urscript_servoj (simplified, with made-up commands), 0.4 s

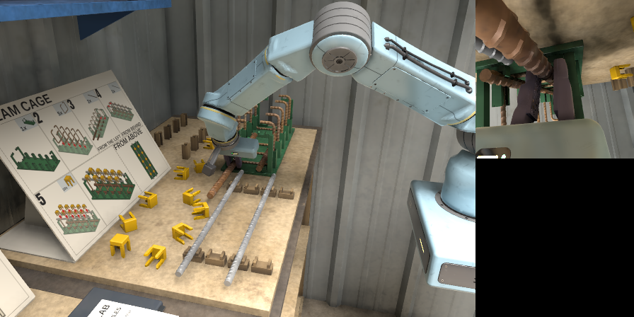R joints -29 59 -42 87 -7 52 76, 640 -48 49, -1 -51 -86, 100 -2 0, 15. Torso joints 544. Base. Camera 376 880 468, 24 -89 -39, -97 -26 0
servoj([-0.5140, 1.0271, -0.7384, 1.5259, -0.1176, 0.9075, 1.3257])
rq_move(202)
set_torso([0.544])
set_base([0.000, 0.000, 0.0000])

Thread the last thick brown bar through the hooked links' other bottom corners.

servoj([-0.5136, 1.0396, -0.7387, 1.5247, -0.1145, 0.8995, 1.3328])
rq_move(254)
